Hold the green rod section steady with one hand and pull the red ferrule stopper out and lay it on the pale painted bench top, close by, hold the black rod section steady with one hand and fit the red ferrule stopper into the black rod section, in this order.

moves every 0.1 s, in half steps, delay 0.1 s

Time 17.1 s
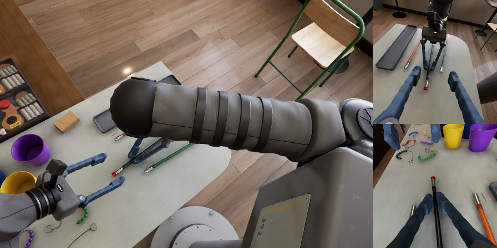C562 R482690308438556445433500575008e492591299 L472660291562556555566500425070e449631174

L499460477
hold
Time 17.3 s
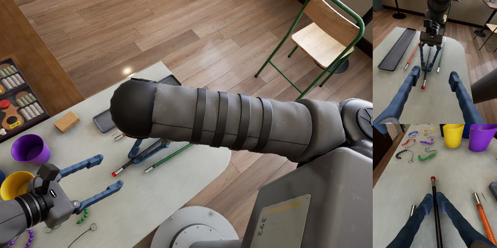C562 R482690308438556445433500575008e492591299 L471655288562556555566500425070e448629171

hold
L500498497
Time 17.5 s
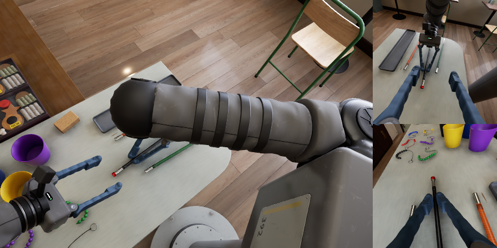C562 R482690308438556445433500575008e492591299 L471653287563556555566500425070e448629171

hold
hold
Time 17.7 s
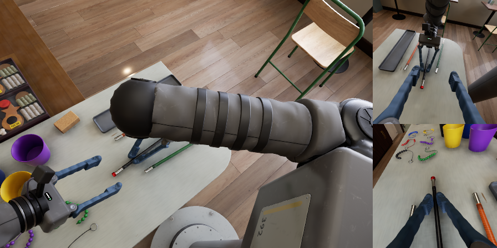C562 R482690308438556445433500575008e492591299 L471653287563556555566500424070e448629171

R500500500
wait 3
R500500500500500500522
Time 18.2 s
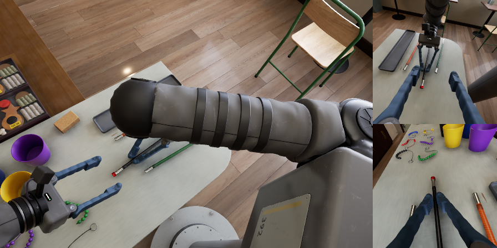C562 R482690308438556445433500575008e492591299 L471653287563555555565500424070e448629171

hold
hold
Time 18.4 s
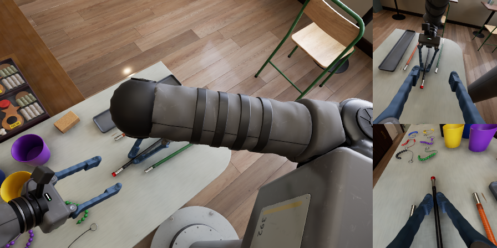C562 R482690308438556445433500575015e492591299 L471653287563555555565500424070e448629171

hold
hold
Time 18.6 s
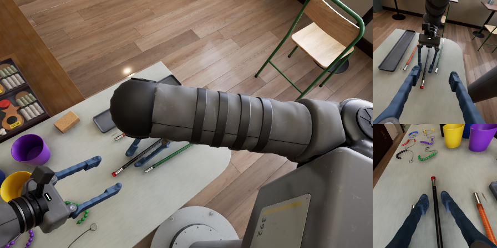C562 R482690308438556445433500575030e492590299 L471653287563555555565500424070e448629171

R501492501
R506480503500500500506
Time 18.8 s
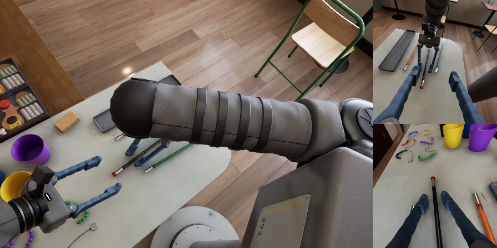C562 R482690308438556445433500575030e492590299 L471653287563555555565500424070e448629171

R513454506
R523432510500500500516
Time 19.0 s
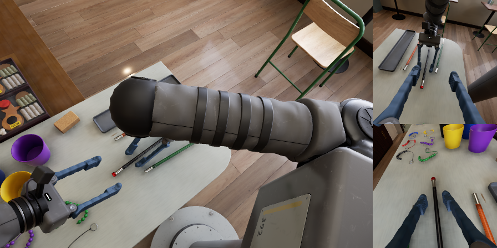C562 R483688308438556445433500575036e492588299 L471653287563555555565500424070e448629171

R539412513
R552404514500500500514e515408537
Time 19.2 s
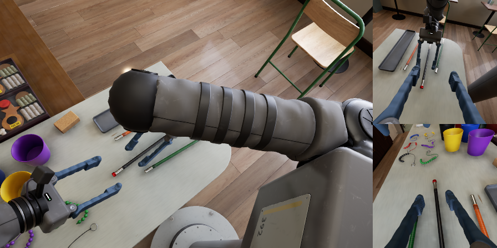C562 R485681309438556445434500575052e493582300 L471653287563555555565500424070e448629171

R559402512
R557406511497498500505
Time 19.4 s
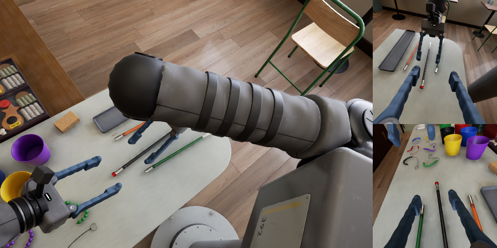C562 R490673311438556446434499575065e494575303 L471653287563555555565500424070e448629171

R549424509497498500500
R536444505
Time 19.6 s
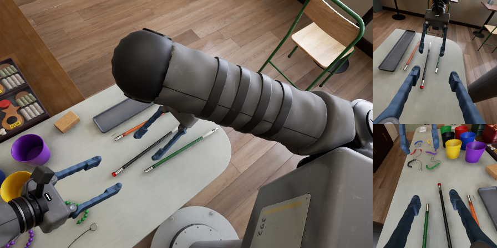C562 R494666312438556445434500575070e496568306 L471653287563555555565500424070e448629171

R521468503
R510484501
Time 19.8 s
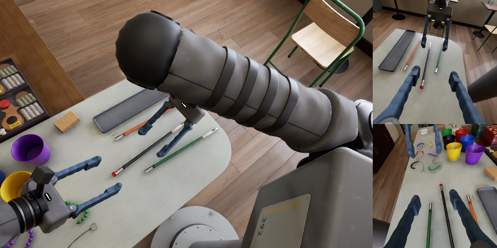C562 R496663312438556445434500575070e497566307 L471653287563555555565500424070e448629171

hold
hold
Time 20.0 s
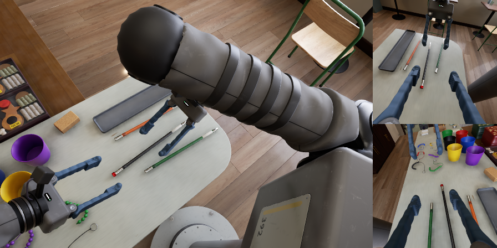C562 R497662312438556445434500575070e497564308 L471653287563555555565500424070e448629171

hold
hold
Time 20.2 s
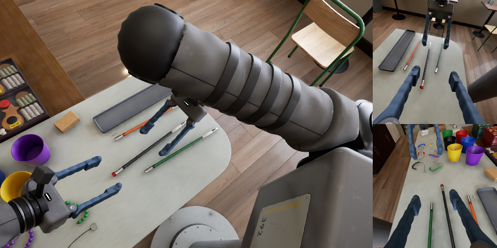C562 R497662312438556445433500575070e498564308 L471653287563555555565500424070e448629171

hold
hold
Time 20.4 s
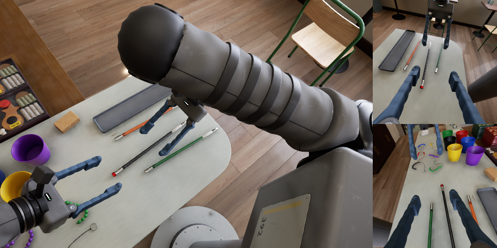C562 R497662312438556445433500575070e498564309 L471653287563555555565500424070e448629171

hold
hold
